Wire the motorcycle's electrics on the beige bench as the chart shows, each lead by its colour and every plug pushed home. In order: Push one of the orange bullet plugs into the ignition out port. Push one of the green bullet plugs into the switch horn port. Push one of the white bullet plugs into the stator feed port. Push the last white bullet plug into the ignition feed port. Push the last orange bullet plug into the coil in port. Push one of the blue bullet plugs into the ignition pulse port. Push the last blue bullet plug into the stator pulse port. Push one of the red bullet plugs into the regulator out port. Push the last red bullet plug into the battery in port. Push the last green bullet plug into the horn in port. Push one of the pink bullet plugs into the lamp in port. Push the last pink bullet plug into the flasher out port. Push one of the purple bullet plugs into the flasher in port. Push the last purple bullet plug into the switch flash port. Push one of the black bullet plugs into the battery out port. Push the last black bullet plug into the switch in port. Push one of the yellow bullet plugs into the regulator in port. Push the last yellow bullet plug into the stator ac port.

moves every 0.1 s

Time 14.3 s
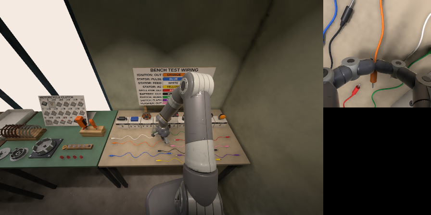C543 R498712383498600503446496584000t500485658i530615666m500506660r470614666e529558339

R455481508499484501500t500506497m500490495r500496503
R453488508498481500500t500507497i500499500m500489494r500494504
R452492508498479500500t500507496m500489493r500495503
R451494508499479501500t500508495m500488492r500498501
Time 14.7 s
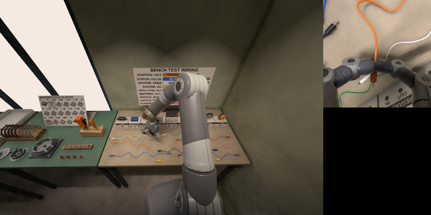C543 R477705386497600500424498565000t500485658i530613666m500506660r470609669e523560341

R452498507500480501500t500509495i500496503m500486491r500498501
R452501507500480501500i500494504e482520513
R451505507499480500500t500510495m500485491e480525515
R452508507499480500500t500510494i500498501m500484490
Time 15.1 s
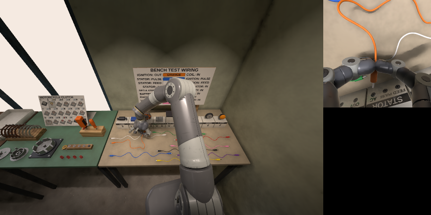C543 R458705389497600498409498542000t500485658i530609669m500506660r470608670e515569347

R452512507499479501500t500511494i500498501m500483489r500499501
R453514508500480501500
R455515510500481500500t500512493i500497502m500482488r500498501
R458515512500483500500
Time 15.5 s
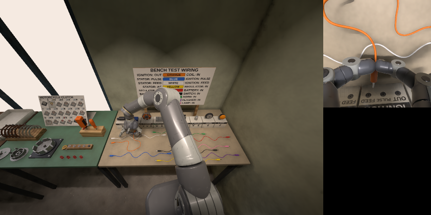C543 R435711393498600495400499508000t500486658i530606670m500506661r470606671e502584352

R470516517500488501500t500513492i500497502m500480486r500498501
R484515521501493501500r500497501
R495510519501497501500i500498501m500479486
R499505513t500514492i500498501m500478485r500497502
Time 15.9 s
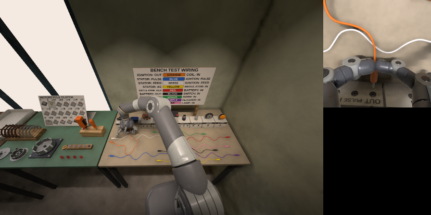C543 R426717400499600494400498495000t500486658i530604672m500506661r470603672e494597354

R501502506501499500500t500514491i500497501m500478484r500497502
Rt500512493i500495502m500482488r500494503
Rt500509495i500494503m500486491r500494503
R500500500i500494503r500495502
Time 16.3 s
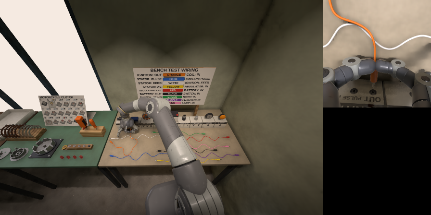C543 R426718403499600495400498494000t500486659i530599674m500506661r470598675e494598354

hold
R500500504r500498501
R499501507
R499502508
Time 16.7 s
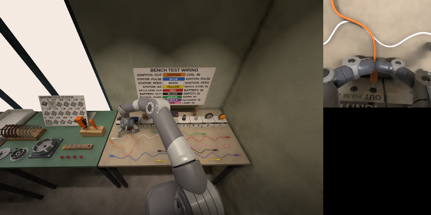C543 R426718404499600495400498494000t500486659i530595676m500506661r470595676e493599354

R500502507
R500501506
R500501506
R500498506504498502500
